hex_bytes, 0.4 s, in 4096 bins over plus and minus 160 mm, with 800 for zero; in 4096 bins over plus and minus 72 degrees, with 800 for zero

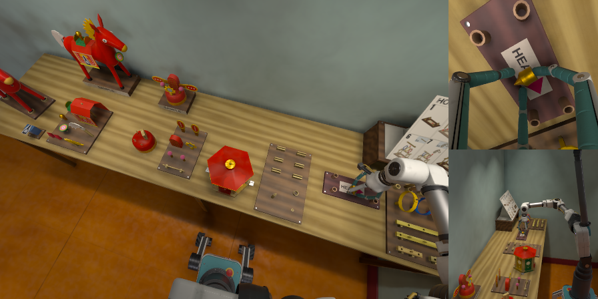R 583 917 202, 0 100 0, 97 0 24, 34, tips 0 -23 199, 21 11 199, -20 11 199. Base. Camera 935, -1 91 41, 100 1 0

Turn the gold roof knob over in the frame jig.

7FB801755800800800CDB800800800800800800800800800800800800
